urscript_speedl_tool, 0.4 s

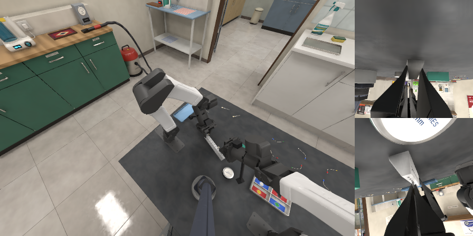R 221 582 200, -41 63 66, -88 -9 -46, 4. L 167 611 302, 41 67 -61, 88 -12 46, 23. Camera 634, 0 82 57, 100 0 0

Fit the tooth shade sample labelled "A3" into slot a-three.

speedl(in_tool([0.007, -0.002, 0.000, 0.01, 0.01, 0.01]), a=5) # right
rq_move(100) # right
speedl(in_tool([0.000, 0.000, 0.000, 0.00, 0.00, 0.00]), a=5) # left
rq_move(212) # left
